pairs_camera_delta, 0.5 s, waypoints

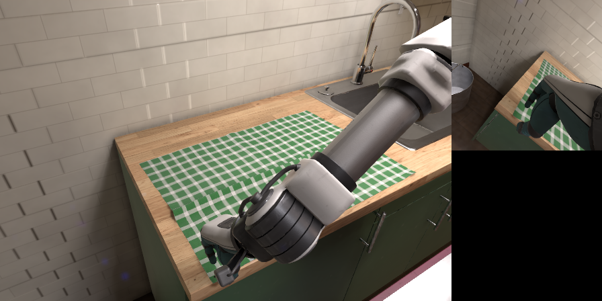R -9 211 565, 0 82 57, -59 -46 66, 20, tips 15 23 124, 15 71 125, 6 44 74, -10 41 66. Camera 555, 0 -82 -57

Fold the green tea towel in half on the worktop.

position x=-5 y=-62 z=-19 rotation rx=-1.7 ry=-26.1 rz=-22.2 thumb thumb_x=+0 thumb_y=+0 thumb_z=+0 index index_x=+0 index_y=+0 index_z=+0 middle middle_x=+0 middle_y=+0 middle_z=+0 ring ring_x=+0 ring_y=+0 ring_z=+0
